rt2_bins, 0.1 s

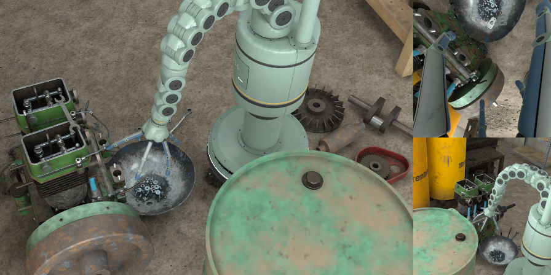R 539 96 501, 29 0 -96, 1 100 0, 182, tips 0 -100 191, 138 -45 165, 59 81 192, -59 81 191, -138 -45 165. Camera 847 1316 2221, -25 -56 -79, -93 37 3

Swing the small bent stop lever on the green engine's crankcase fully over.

0 131 130 119 127 127 133 0 128 128 128 128 128 128 128 128 128 128 128 128 128 128 128
